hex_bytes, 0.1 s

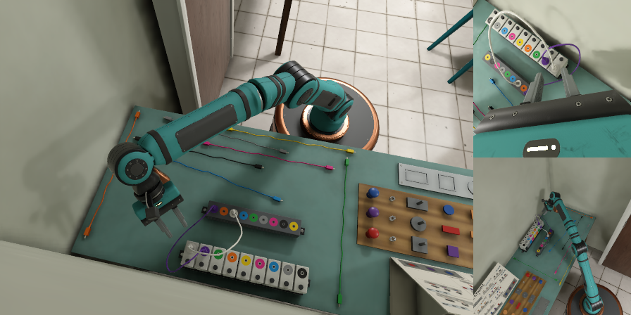R -148 774 151, 36 80 -48, -80 0 -60, 35. Camera 1002, 2 91 42, 100 -2 0

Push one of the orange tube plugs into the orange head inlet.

6DD7D77817CE74B847A5F
